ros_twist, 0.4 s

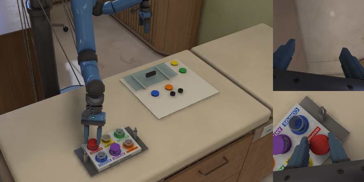R -9 -847 846, -19 -47 -86, -92 39 0, 41. L 529 68 816, 0 0 -100, 0 100 0, 94. Base. Camera -170 -1821 1925, 26 73 -63, 95 -30 4

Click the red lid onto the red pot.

right_twist: {linear: {x: 0.000, y: 0.002, z: -0.023}, angular: {x: 0.00, y: 0.00, z: 0.00}}
right_gripper: {position: 0.031}
left_twist: {linear: {x: 0.000, y: 0.000, z: 0.000}, angular: {x: 0.00, y: 0.00, z: 0.00}}
left_gripper: {position: 0.094}
cmd_vel: {linear: {x: 0.000, y: 0.000}, angular: {z: 0.000}}
